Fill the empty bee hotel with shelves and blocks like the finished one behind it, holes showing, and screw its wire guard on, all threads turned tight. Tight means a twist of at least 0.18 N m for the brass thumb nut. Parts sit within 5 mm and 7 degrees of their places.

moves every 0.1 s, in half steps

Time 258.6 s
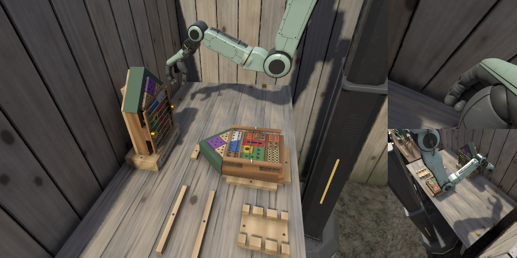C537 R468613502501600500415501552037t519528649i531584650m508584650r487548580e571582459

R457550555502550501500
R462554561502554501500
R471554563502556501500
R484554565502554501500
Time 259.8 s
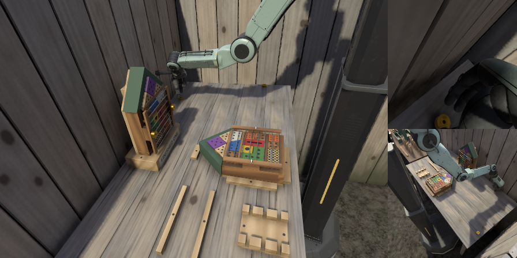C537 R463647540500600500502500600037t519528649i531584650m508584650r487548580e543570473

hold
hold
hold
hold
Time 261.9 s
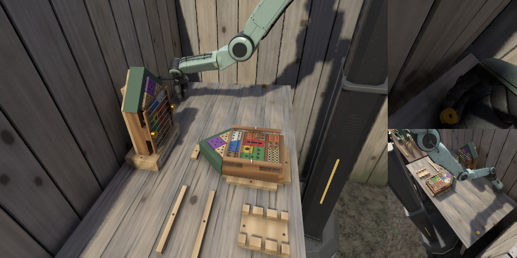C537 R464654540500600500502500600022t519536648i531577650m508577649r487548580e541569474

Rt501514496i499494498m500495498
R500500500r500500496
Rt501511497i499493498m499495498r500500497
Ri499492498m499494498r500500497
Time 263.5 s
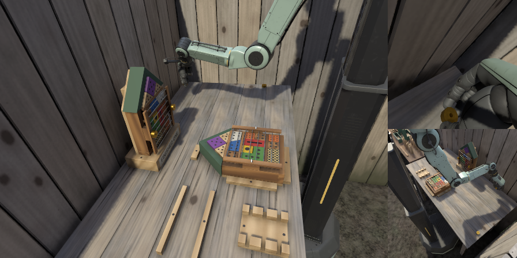C537 R474630539500600500491500600018t519538648i531576649m507575649r486551567e556577469

R530456500500490500500
R521470498498492499500
R510486500
hold
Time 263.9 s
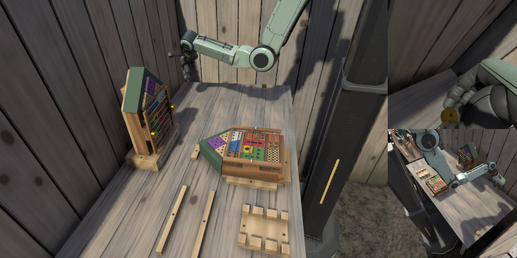C537 R479625539500600500486500599018t519538648i531576649m507575649r486551567e561579468

R500500500
hold
hold
B496500502
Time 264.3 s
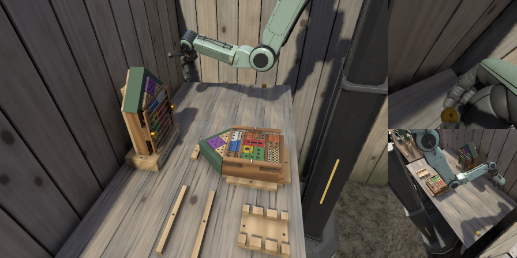C537 R479625539500600500486500599018t519538648i531576649m507575649r486551567e561579468

B488500506
B479500512
B471500517
B463499521
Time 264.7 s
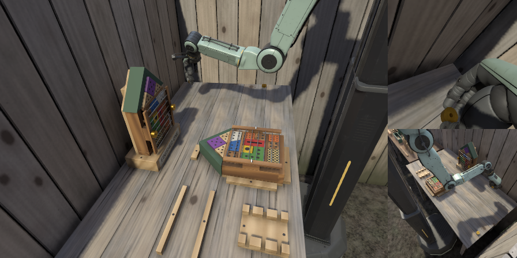C537 R484625530500600500482500598018t519538648i531576649m507575649r486551567e568579462

B456499525
R501498498 B451499527
B446499529
B442498532
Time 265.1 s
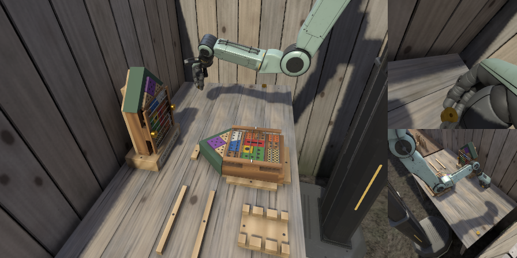C537 R497625509500600500474500596018t519538648i531576649m507575649r486551567e586579450

B440498534
R501498498 B439498534
B440498533
B442498533
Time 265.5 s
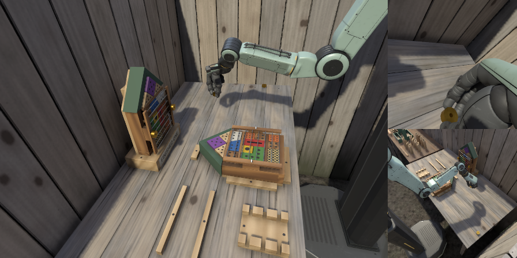C537 R513625488500600500465500594018t519538648i531576649m507575649r486551567e609579437

B445498531
B448498528
B454499524
B461499520
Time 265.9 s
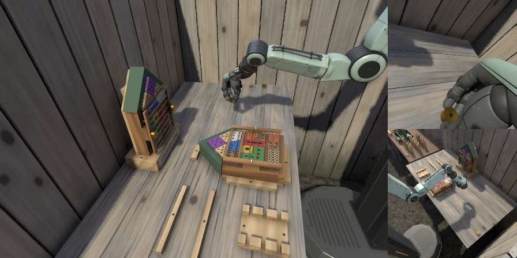C537 R532625469500600500456500590018t519538648i531576649m507575649r486551567e630579427

B468499518
R498502503 B476499514
R498502503 B485500508
hold
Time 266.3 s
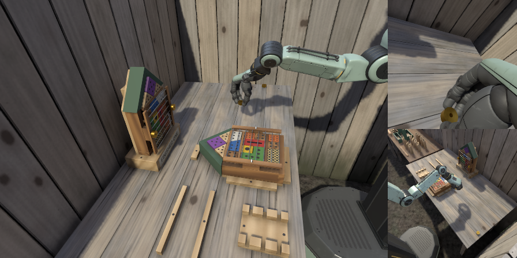C537 R539625462500600500453500588018t519538648i531576649m507575649r486551567e641579424

hold
Rt500511497
hold
hold
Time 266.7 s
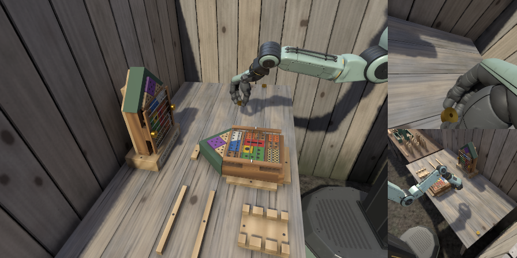C537 R538625463500600500453500588018t519538648i531576649m507575649r486551567e641579424

hold
hold
Rt500506499i499495499m501497499
hold
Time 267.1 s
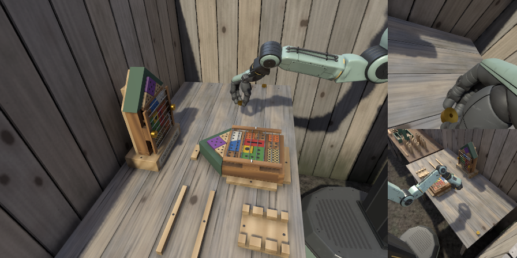C537 R539625462500600500453500588019t518537648i531575649m508575649r486551567e641579424

hold
R498498493500492500500t501508498i499496499
R494498485500482500500
R488498476500472500500
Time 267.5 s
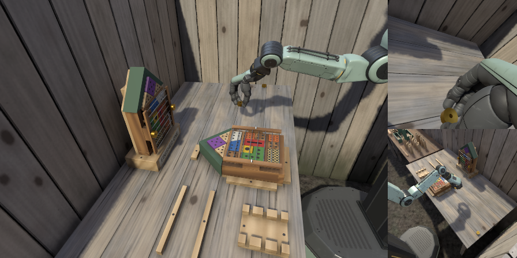C537 R538625460500600500445500583019t518537648i530575650m508575649r486551567e642579423

R482500467500462500500
R480500460500454500500
R479498454499446502500t502509498
R479498452499444502500t502510497i499495498m500496498
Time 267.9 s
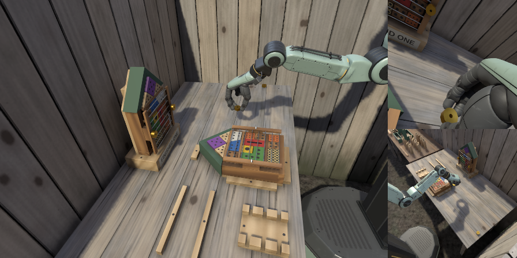C537 R533625451500600500418500557019t519537648i530576650m508575649r486551567e644580423

R480498453499444502500t502512497i499494498
R482498454499444502500i499493498m500495498
R483498452499444502500
R484498451499444502500
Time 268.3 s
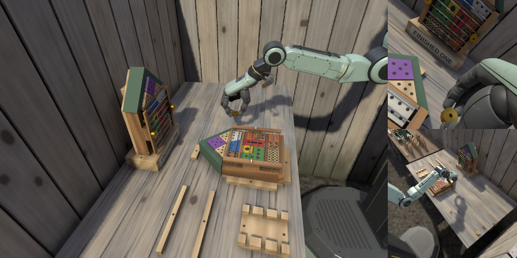C537 R529624440500600501402500518018t519538648i531575649m509575648r486551567e644580424

R486498452499444502500
R489498452497442500500
R490498453497442500500
R490498453497444500500
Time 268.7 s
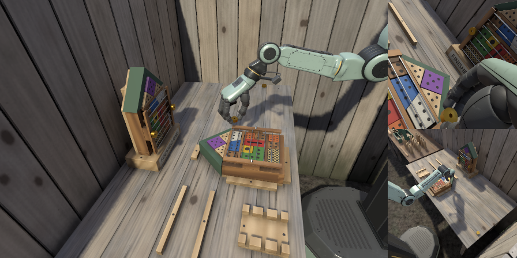C537 R527624430499600500403499475018t519538648i531575649m509575648r486551567e640578425

R494498451497444500500
R494496451499444502500
R497498450498444499500
R499498452498442499500
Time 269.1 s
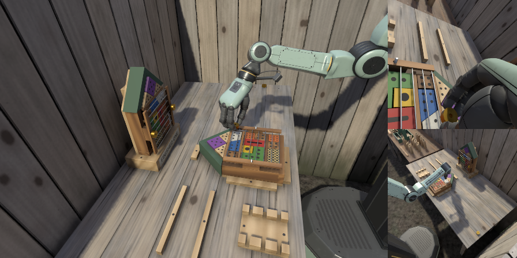C537 R526624419499600500422499437018t519538648i531575649m509575648r486551567e632575426

R499498452497442500500
R500498450497444500500
R503498450498444499500
R507498450498444499500
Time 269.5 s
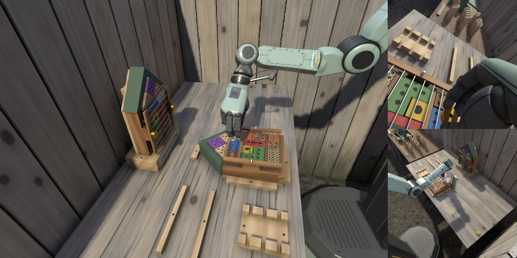C537 R526624408499600499456498410018t519538648i531575649m509575648r486551567e622570426

R507498450498444499500
R507500450498444499500
R507500450500444500500
R510500450500444500500
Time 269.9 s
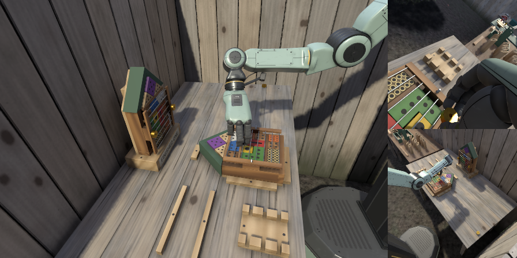C537 R528624397500600498498498400018t519538648i531575649m509575648r486551567e611563423

R513500450498444499500
R515500449500444497500t503512497m499495498
R514502451501446498500
R513504455500452500500
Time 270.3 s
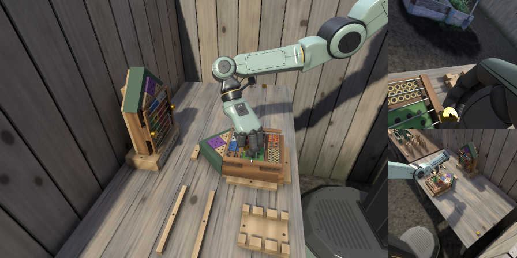C537 R531624387501600499534498406018t520538648i531576650m508574648r486551567e600552417

R513504462498460499500
R510508477498472499500
R504510488500484500500
R502506494
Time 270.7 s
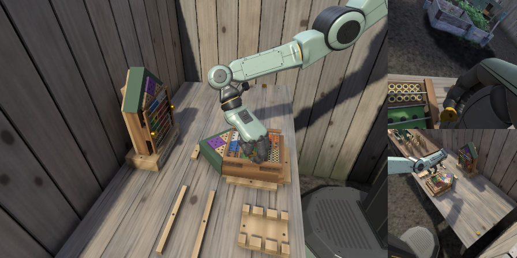C537 R533626381502600499555498417018t520538648i531576650m508574648r486551567e593544412

hold
Rt500512496
R502500501
hold
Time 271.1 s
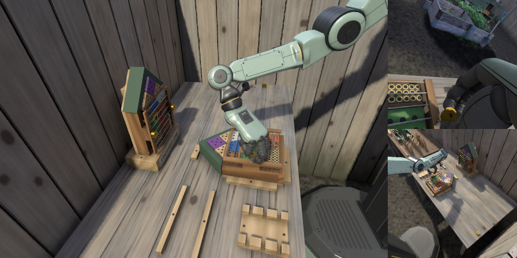C537 R534626381502600499555498417018t519538648i531576650m508574648r486551567e593544411

hold
R499502504
R501504508
R502506507
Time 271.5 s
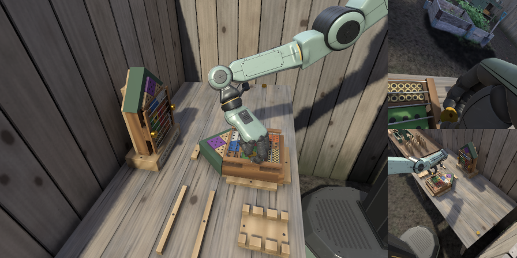C537 R534627382502600499555498416018t519538648i531576650m508574648r486551567e593544412

R500506503
R500506500t501509498i499494498m500497499
R498506499t501506499i499495499
R500506500
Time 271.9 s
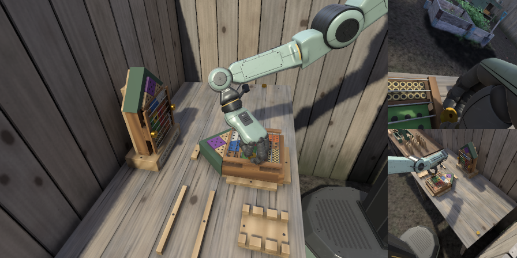C537 R534629382502600499555498416019t519537648i531575650m508574648r486551567e592543412

R500506500t501507498i499496499m500498499
R502508501t501508498
R500508500
R500508500
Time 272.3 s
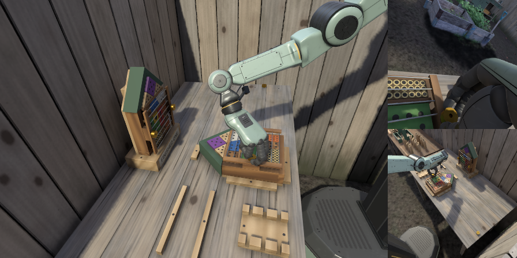C537 R534630382502600499555498416019t519537648i530576650m508575648r486551567e591541412

R500506500
R500504500
Ri499495499m500496499
Rm500497499
hold
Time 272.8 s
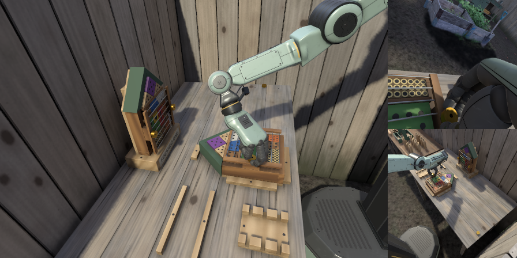C537 R534631382502600499555498416019t519538648i530576650m508575649r486551567e590540412

Rt501509497i499494498m500496498
R500502500500508500500t501510497
R501502498502518501500
R501500498500522503500
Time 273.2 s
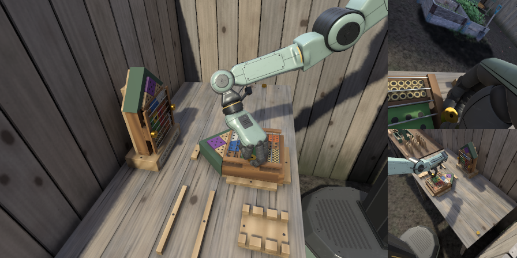C537 R534631382502600499549498413018t519538648i530575649m508574648r486551567e594545413

R501500498500522503500
R501502498502522501500
R501502498502522501500
R502500497502526501500
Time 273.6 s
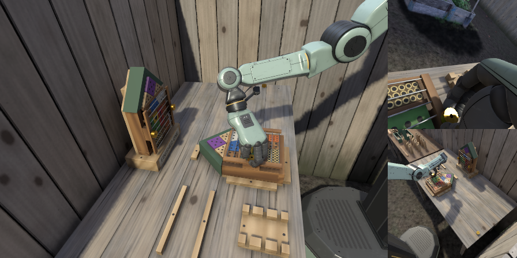C537 R534631382500600500532500405018t518537648i530575649m508574648r486551567e602555414

R501500498500542500500
R501500498499556502500
R501500498499564502500
R501500498500572500500
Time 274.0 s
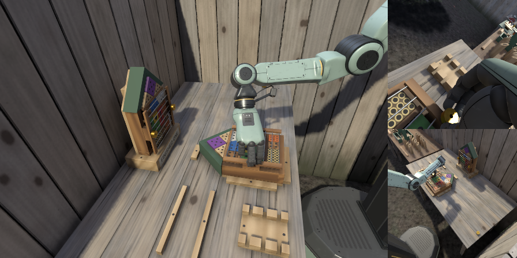C537 R534631382500600500489500401018t518537648i530575649m508574648r486551567e615566416

R501502498500578500500
R501500498499576502500
R501500498499572502500t503510498i499496499
R500500497502570501500
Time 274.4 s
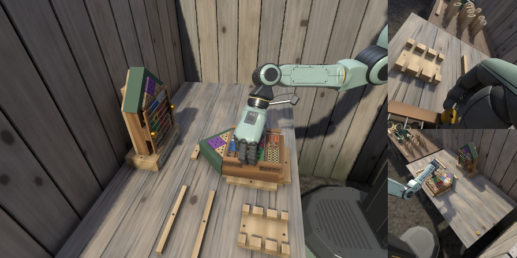C537 R534631382501600500438500422018t518537648i530575649m508574648r486551567e633576415

R498500499502568501500
R498500499500564503500
R500500497500560503500
R498500499500558500500
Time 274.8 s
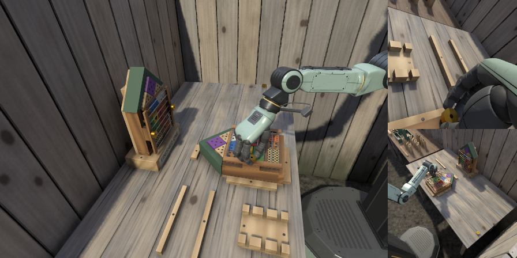C537 R534631382500600500409500459018t518537648i530575649m508575648r486551567e644580413

R498500499500558500500
R498500499502556501500
R498500499502556501500
R498500499502558501500
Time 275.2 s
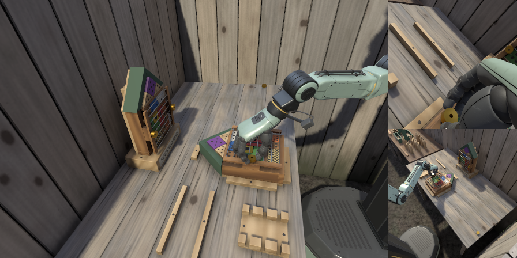C537 R534631382500600499400500501018t519537648i530575649m508574648r486551567e647581411

R498500499502558501500
R500500500500560500500
R500500500501564498500
R498500499503566500500
